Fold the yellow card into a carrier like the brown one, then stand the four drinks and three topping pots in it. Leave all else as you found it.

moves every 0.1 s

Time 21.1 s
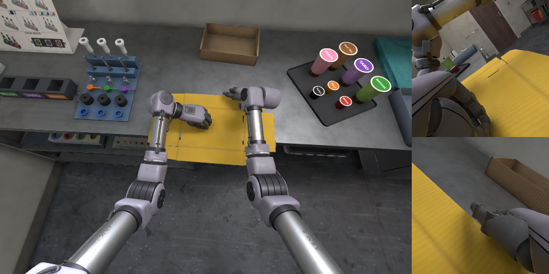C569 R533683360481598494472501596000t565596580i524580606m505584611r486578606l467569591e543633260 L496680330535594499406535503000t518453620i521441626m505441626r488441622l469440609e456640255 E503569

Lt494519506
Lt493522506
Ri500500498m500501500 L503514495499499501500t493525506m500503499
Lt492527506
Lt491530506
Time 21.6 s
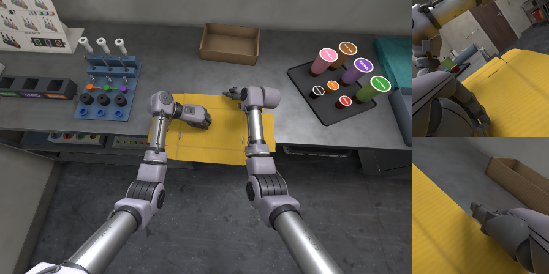C569 R533683360481598494472501596000t565596580i524580605m505584611r486578606l467569591e542633260 L496680330535594499406535503000t518454620i521441626m505442625r488441622l469440609e456640255 E503569

R501494498 Lt491532507
R502488492501498500500 Lt492530507
R503483486502496500500i500500498 L501515496t497513505i500503499m500501500
R503482482503493501500m500499500 Lt496515505i500500499m500499501
R503486479504491502500i500497498 Lt495518505m500499500
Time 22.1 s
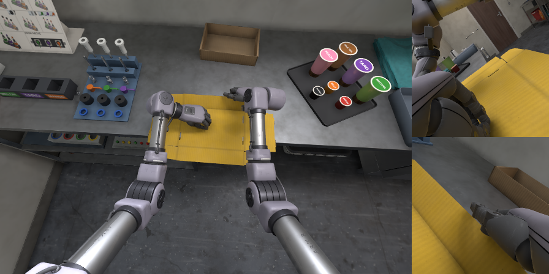C569 R533676354481598495466498594000t565596580i524583605m505584611r486578606l467569591e542636256 L496680330535594499406535503000t518452620i521441625m505443625r488441622l469440609e456640255 E503569

R503491476505489502500 Lt494522506
R502497475506489503500i500495498 Lt493525506i500501500m500499500
R501503474506489503500 Lt493527507m500499501
R501510474505490503500i499494498 Lt492530507
R501515475504493503500i499493498 Lt491532507
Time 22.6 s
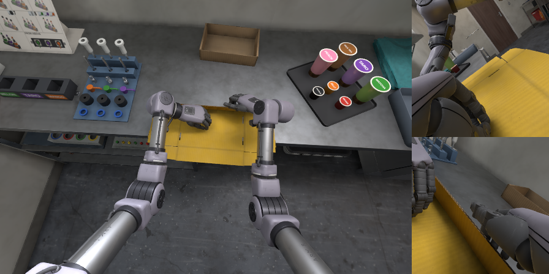C569 R533676344477597502451487586000t565596580i524583605m505584611r486578606l467569591e545643245 L496680330535594499406535503000t519453620i522441625m505441626r488441622l469440609e456640255 E503569

R501516478502496502500 Lt490535506
R501513485i499493498 Lt489537506
R502508492i499492498 Lt489538506
Ri499492499 Lt488540505
Lt488541505
Lt487541504
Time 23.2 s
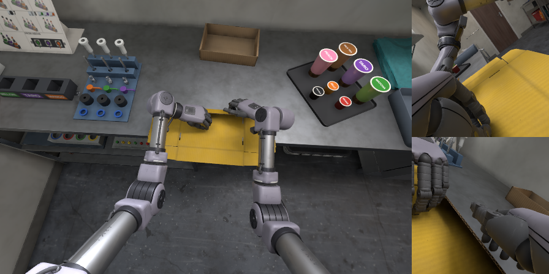C569 R533678341475597503449484585000t565596580i524582604m505584611r486578606l467569591e546646241 L497680330535594499406535503000t518455622i521441625m505441626r488441622l469440609e456640255 E503569

Ri499492500 Lt487543504
Lt486542503
hold
Lt486541503
Ri499492499 Lt486540503
hold
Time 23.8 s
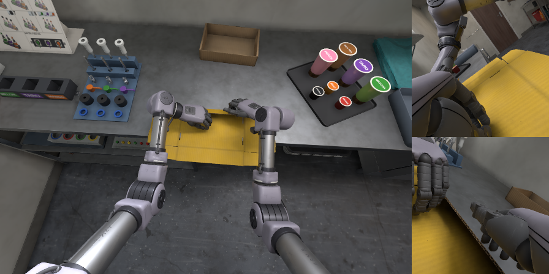C569 R533678341475597504449484585000t565596580i524581605m505584611r486578606l467569591e546646241 L497679330535594498406535503000t518456622i521441625m505441626r488441622l469440609e456640255 E503569

Lt485539503
hold
hold
Ri499492499
R502504498498500499500
R503497508496502498500i499491499 Lt485539503
